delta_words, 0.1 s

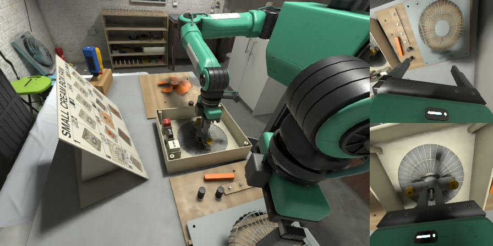R 111 446 476, 0 100 0, 27 -1 -96, 16. L 148 287 122, 1 100 -1, -14 -1 -99, 110. Base. Camera 1302, 5 66 75, 100 -8 0

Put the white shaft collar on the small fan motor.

R down 6 away 1 close 16 L right 0 tipaway 0 B500500500
